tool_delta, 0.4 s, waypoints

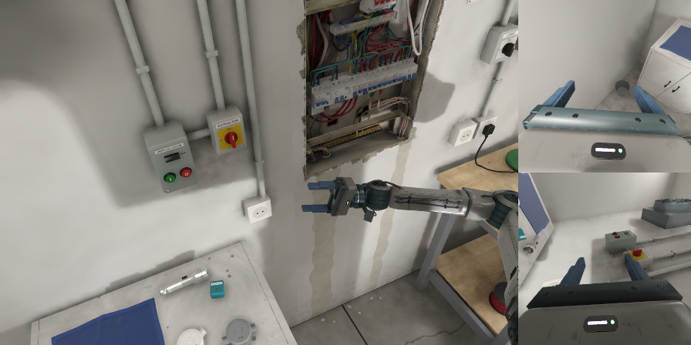R 74 766 705, -96 -22 -16, 21 -98 7, 74. L -264 582 -400, -74 64 18, 43 25 87, 110. Camera 1103, -6 68 73, 100 9 0

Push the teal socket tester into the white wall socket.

R500410527502454537500 L500500500500500500500
